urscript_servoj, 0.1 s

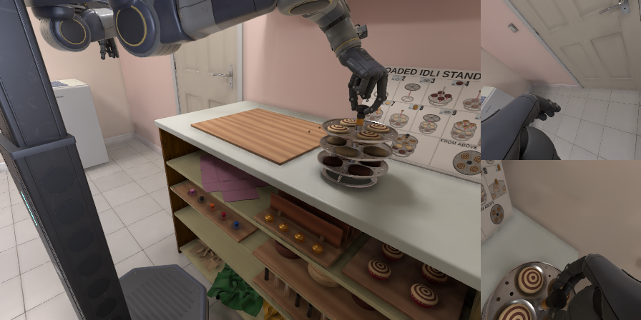R joints 72 101 -97 82 68 -100 112, 433 -544 1076, 0 0 -100, -26 -97 0, 21, tips 14 28 124, 24 65 125, 5 64 125, -10 42 56, -22 42 51. L joints -1 103 70 111 -73 -93 -72, 335 504 1167, 0 0 -100, -79 -61 0, 96, tips 15 12 123, 21 -106 124, 4 -106 125, -13 -107 122, -28 -104 102. Torso joints 632. Base. Camera -237 -687 1230, 70 56 -44, 62 -78 -1
servoj([1.2551, 1.7703, -1.6877, 1.4317, 1.1898, -1.7416, 1.9606]) # right
rq_move(199) # right
set_thumb([0.014, 0.028, 0.124]) # right
set_index([0.024, 0.065, 0.125]) # right
set_middle([0.005, 0.064, 0.125]) # right
set_ring([-0.010, 0.042, 0.056]) # right
set_little([-0.022, 0.042, 0.051]) # right
servoj([-0.0112, 1.7973, 1.2281, 1.9369, -1.2813, -1.6187, -1.2524]) # left
rq_move(0) # left
set_thumb([0.015, 0.012, 0.123]) # left
set_index([0.021, -0.106, 0.124]) # left
set_middle([0.004, -0.106, 0.125]) # left
set_ring([-0.013, -0.107, 0.122]) # left
set_little([-0.028, -0.104, 0.102]) # left
set_torso([0.632])
set_base([0.000, 0.000, 0.0000])

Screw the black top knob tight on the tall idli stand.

servoj([1.2875, 1.7769, -1.6876, 1.4748, 1.1755, -1.6867, 1.8929]) # right
rq_move(195) # right
set_thumb([0.014, 0.027, 0.124]) # right
set_index([0.024, 0.066, 0.125]) # right
set_middle([0.005, 0.066, 0.125]) # right
set_little([-0.021, 0.041, 0.052]) # right
servoj([-0.0118, 1.7960, 1.2292, 1.9372, -1.2802, -1.6178, -1.2524]) # left
set_base([0.000, 0.000, 0.0003])
